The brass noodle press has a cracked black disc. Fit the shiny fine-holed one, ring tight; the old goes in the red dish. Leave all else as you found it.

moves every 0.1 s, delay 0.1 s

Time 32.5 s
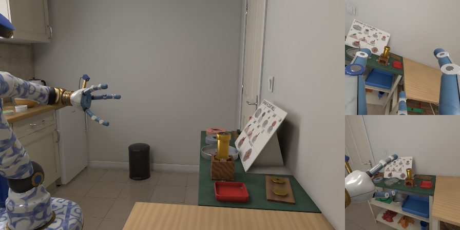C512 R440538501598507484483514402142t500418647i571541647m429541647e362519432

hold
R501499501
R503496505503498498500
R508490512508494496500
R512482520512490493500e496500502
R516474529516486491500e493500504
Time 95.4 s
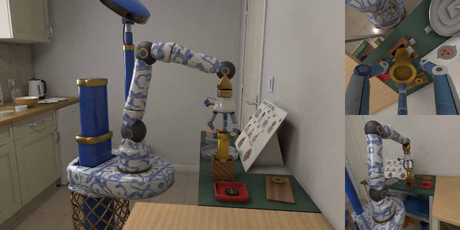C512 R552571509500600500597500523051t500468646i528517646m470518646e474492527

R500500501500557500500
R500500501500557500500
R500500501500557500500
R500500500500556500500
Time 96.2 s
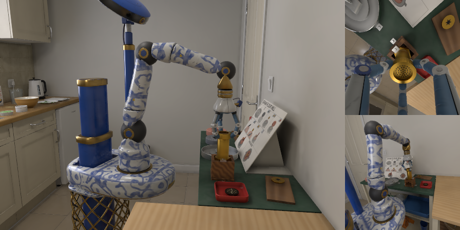C512 R553572510501600500503500400051t500468646i528517646m470518646e474492528

R500500500500557500500
R500500500500556500500t500522491i471483485m530482485
R500500500500557500500t500508498i489494497m511493497
R500500500500553500500t500499500i500501500m499500500
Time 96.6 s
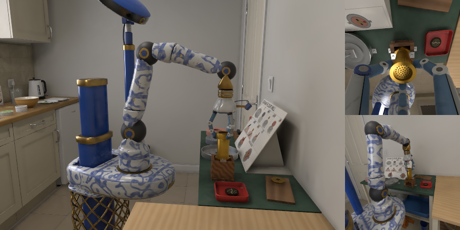C512 R553572509500600500428500430051t500468646i529517646m470518646e475493528

R501500500500535500500t500499500i500501500
R500500500500514500500t500499500i500501500m498501500
R500500500t500498500i500501500
Rt500494500i504503500m496502500
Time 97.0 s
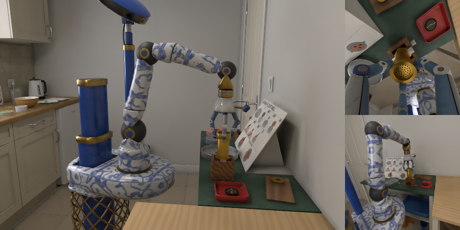C512 R553572509500600500406500466056t500466646i531518647m468519647e475493528

Rt500493500i505503500m496502500
Rm497501500
R500500500500493500500
R500500500500473500500i501500500
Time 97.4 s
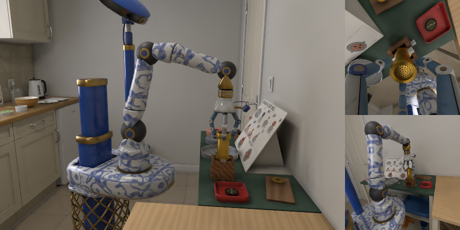C512 R553572510500600500407500465067t500459646i536521647m465521647e475493528

R500500500500454500500
R499500500500445500500
R499500500501444500500
R500499500501444500500
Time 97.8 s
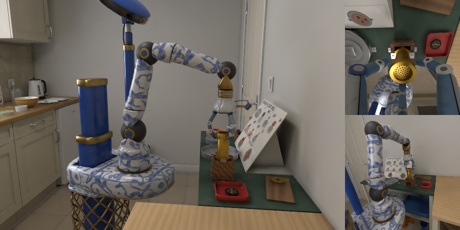C512 R553572510500600499448500415067t500459646i536521647m465521647e475493528

R500499499500444500500
R499500500500445500500
R499500500500445500500
R500500500500443500500
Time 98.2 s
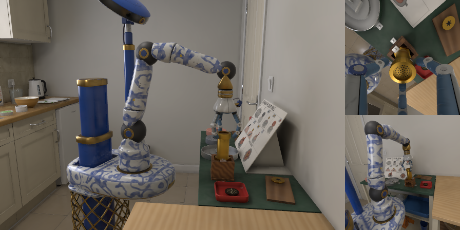C512 R553572510500600500526500403067t500459646i536521647m465521647e474493527

R500500500500444501500
R499500499500444501500
R499500499500444500500
R500499500501445500500
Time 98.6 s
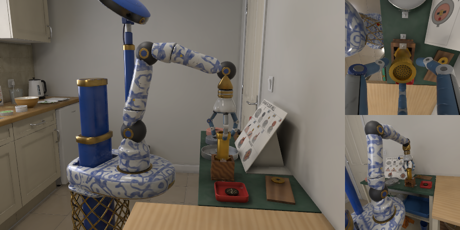C512 R553572509500600500588500453067t500459646i536521647m465521647e474493527

R500499499500444500500
R500500499500444500500
R500500500500444500500
R500500499500444501500
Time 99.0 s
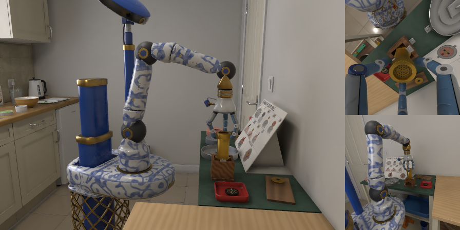C512 R553572509501600500597499523067t500459646i536521647m465521647e474492527

R500499499500444501500
R500499500500444500500
R500500500500445500500
R500500500500444500500
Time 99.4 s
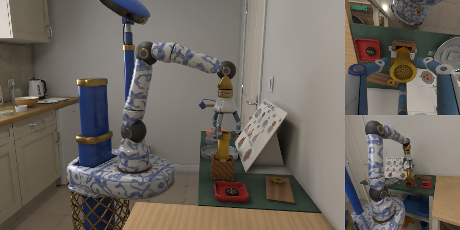C512 R553571509500600500541500591067t500459646i536521647m465521647e474493526

R501500500500444500500
R501499500500445500500
R500500500500449500500t500503501i497498500m503498500
R500500499500465500500t500504501i496497500m504497500
